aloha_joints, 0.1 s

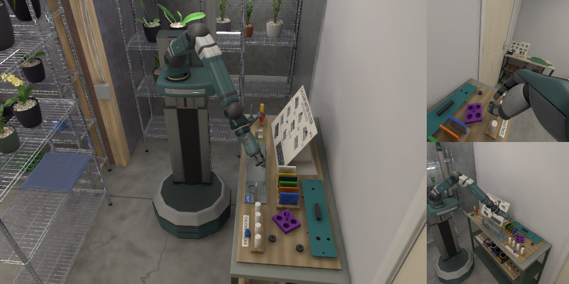R joints -34 46 87 -4 42, 642 431 291, 5 52 -85, 100 2 7, 7, tips 15 31 124, 16 62 125, 6 43 74. Torso joints 801. Base. Camera 1674 341 1236, -77 -8 -63, -8 100 -3
[-0.591, 0.809, 1.525, -0.068, 0.738, 0.07, 0.015, 0.031, 0.124, 0.016, 0.062, 0.125, 0.006, 0.043, 0.074, 0.801, 0.000, 0.000, 0.000]

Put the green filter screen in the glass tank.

[-0.625, 0.956, 1.388, -0.108, 0.807, 0.07, 0.015, 0.031, 0.124, 0.016, 0.062, 0.125, 0.006, 0.043, 0.074, 0.801, 0.000, 0.000, 0.000]
